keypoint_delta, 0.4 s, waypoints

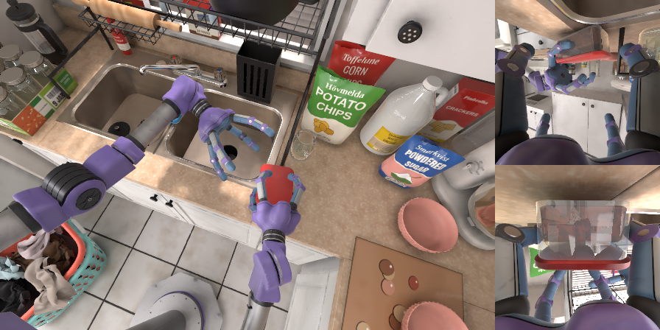R 111 705 274, 15 33 93, -66 -67 34, 102, tips 0 -75 178, 87 3 179, 0 47 176, -48 0 176. L 4 655 347, 68 29 -67, 35 67 65, 195, tips 0 109 179, 110 0 179, 0 -110 179, -110 0 179. Camera 1714, 2 90 43, 100 -2 0

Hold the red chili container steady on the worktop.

R520495485445490525450509480t500508499i486495501m500500500r501500500 L500500500499500500500499501t500500500i500500500m500500500r500500500
